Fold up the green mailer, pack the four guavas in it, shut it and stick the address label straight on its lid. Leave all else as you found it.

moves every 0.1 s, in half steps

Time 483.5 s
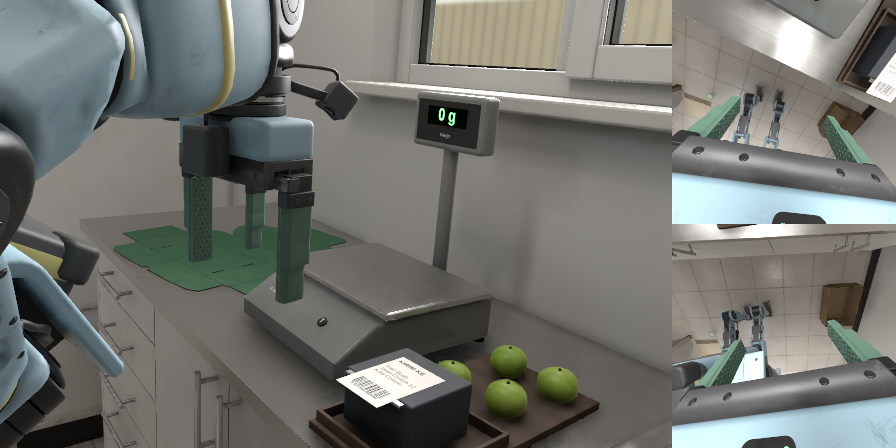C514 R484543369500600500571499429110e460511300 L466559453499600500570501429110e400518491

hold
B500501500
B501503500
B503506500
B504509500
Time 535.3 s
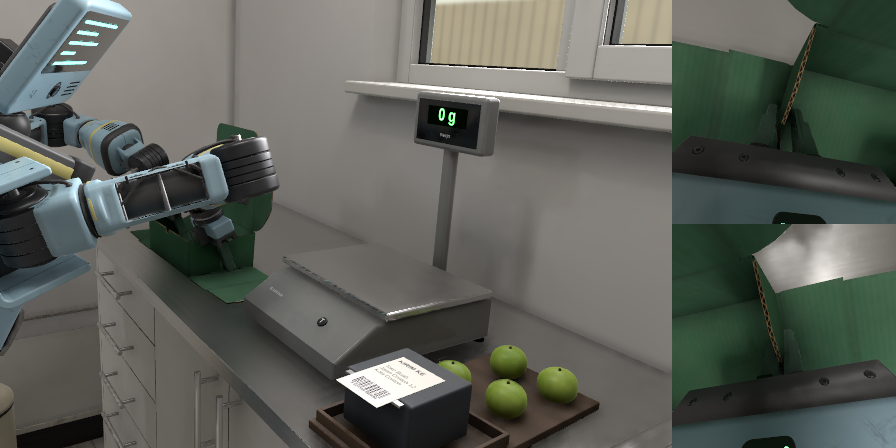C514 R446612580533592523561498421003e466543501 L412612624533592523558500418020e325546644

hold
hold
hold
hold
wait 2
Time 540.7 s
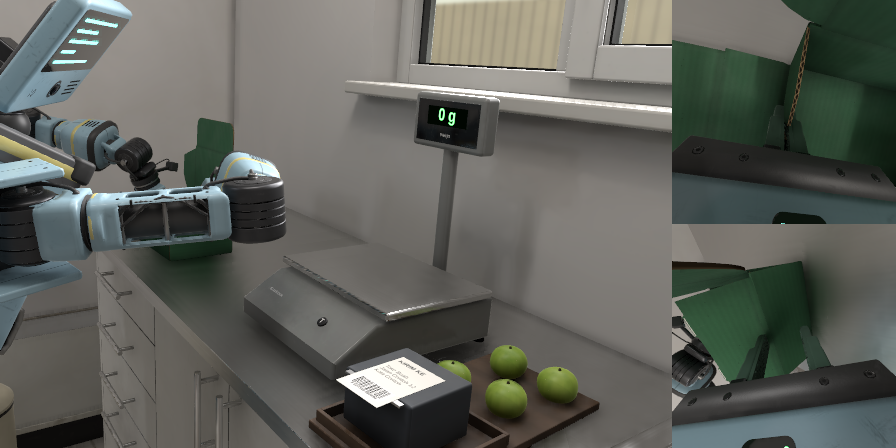C514 R426595597458571557543570443042e471555491 L396612647534592522558498418003e302550648

R480496525480500484500e477450557 L499524498
R481506524478498480500e473456558
R487514518477498476500
R492522511479500470500
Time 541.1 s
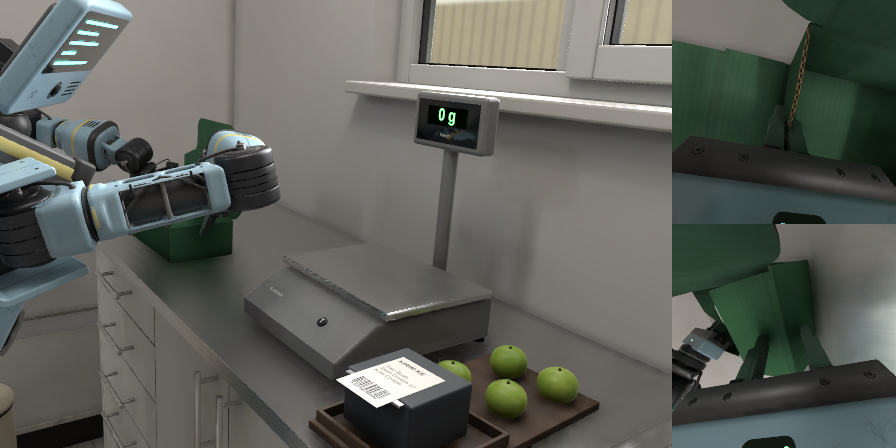C514 R424595601470584544552553434044e466545503 L396612647533592523558500418003e303550648

R498526508483502469500
R501534506483504466500
R504538503483504466500
R503540498483504466500
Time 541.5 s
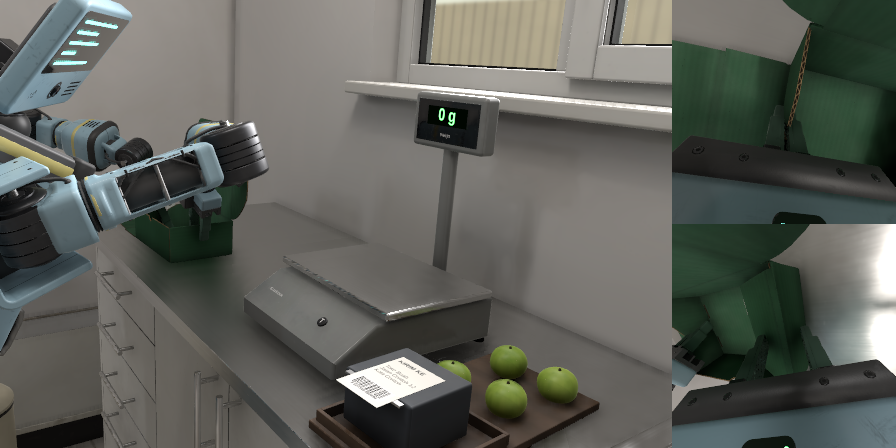C514 R424600602493594534561531427044e459538512 L396612647533592523558500418003e303550648

R506542494483506466500
R509540491485508465500e455470543
R511532487485508465500 L501522497
R511526487486508467500 L501518497
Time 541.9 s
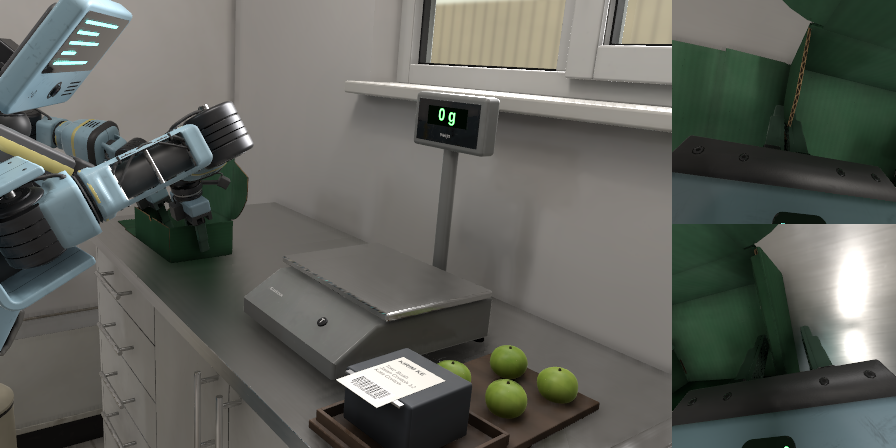C514 R425607600519595524562507422044e450532522 L396612647533592523558500419003e303550648

R509518491491506475500
L501516497
R508512493
hold
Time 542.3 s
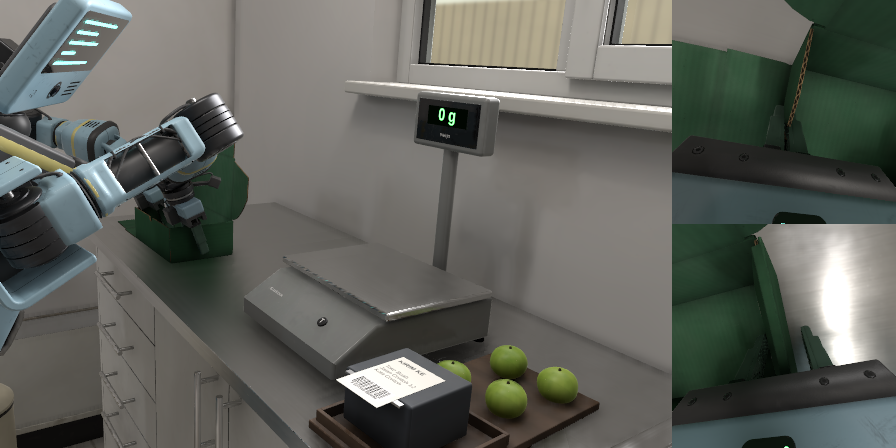C514 R426608599530593521560499420045e446530525 L396612647533592523558500419003e303550648

hold
R508510498496500500460 L498516501
R510512501496500500460
R510512501497500499460
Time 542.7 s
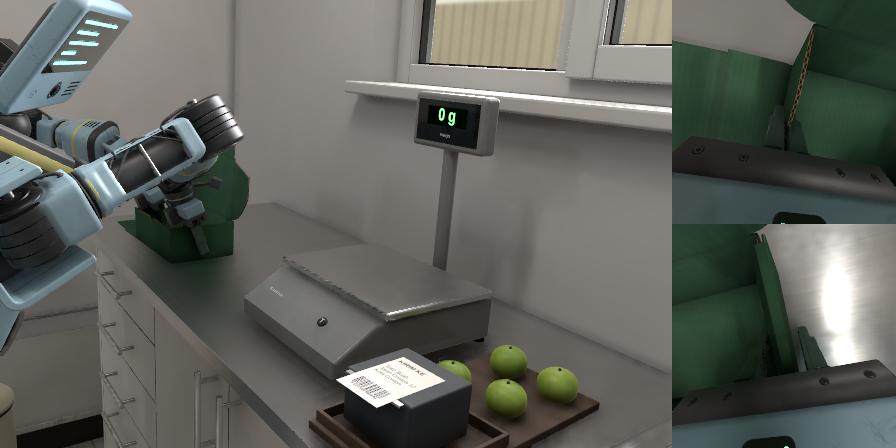C514 R425609600529593521560499420031e446530525 L396612646532592524558500419003e303549648

R511514496496502497469
hold
R510516497
hold
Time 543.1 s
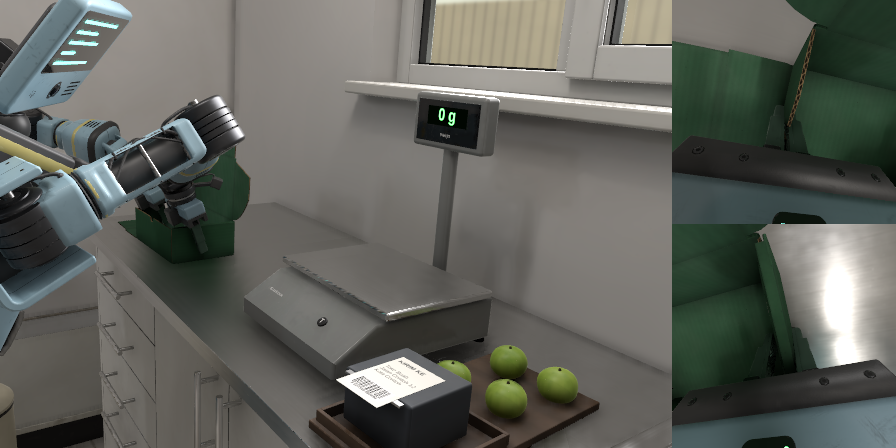C514 R426609600528593522560501420022e447530525 L396612646532592524558501419003e303549648

hold
hold
hold
hold
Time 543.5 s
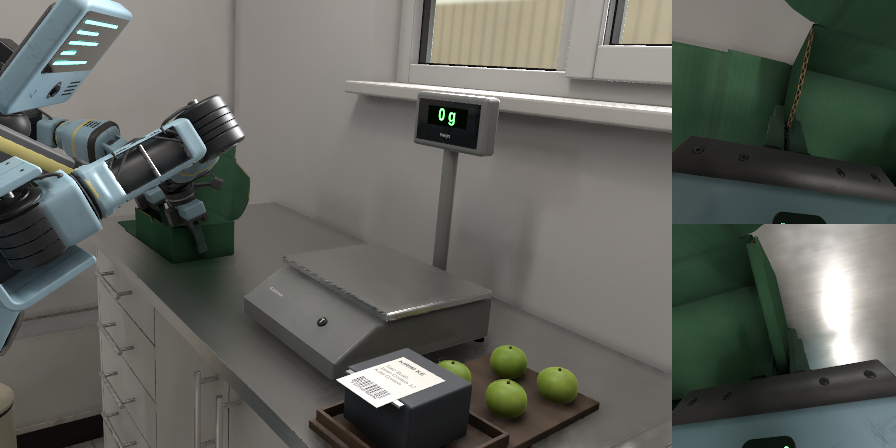C514 R427609599530593520560498420010e447530525 L396612646532592524558500419003e303550648

hold
hold
R501508506501498502500
R501504506505498504500
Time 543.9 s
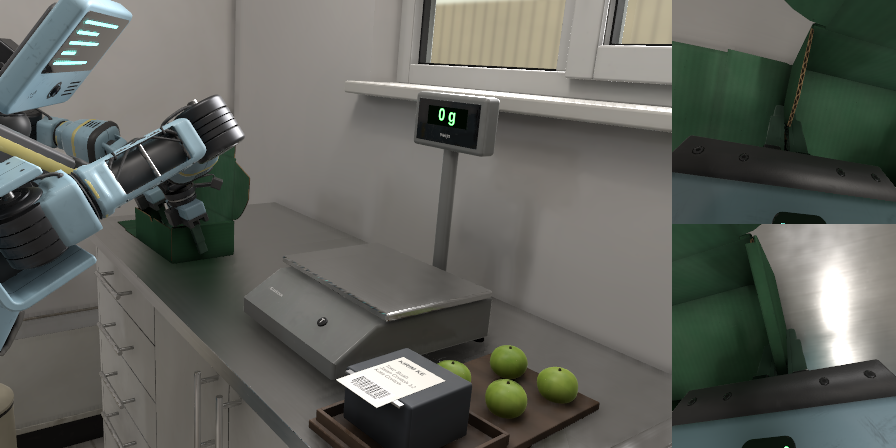C514 R427609599530593520560498420009e447530525 L396612646532592524558500419003e303550648

R501500506508496507500
R501498506508496507500
hold
hold
R500498504505498504500 L498516501
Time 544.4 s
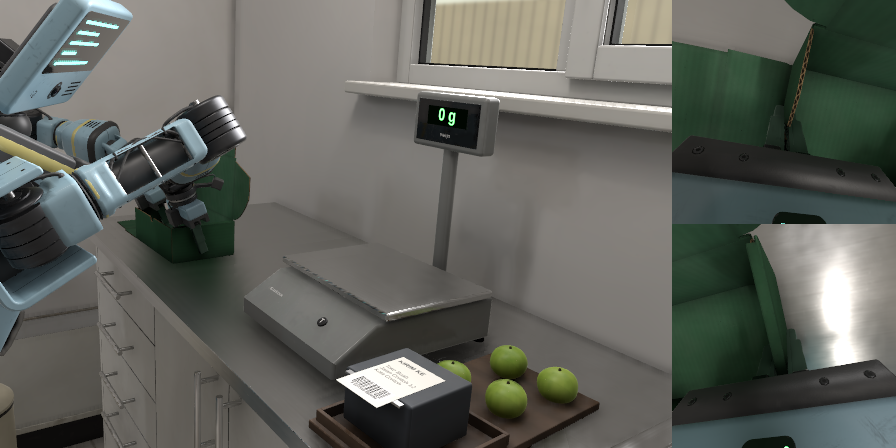C514 R427609599529593521561499421009e447530524 L396612647532592524558500419003e303549648

R500498504502500503500
R499500503500502500500
R499502503497504499500
L498516501500502500500
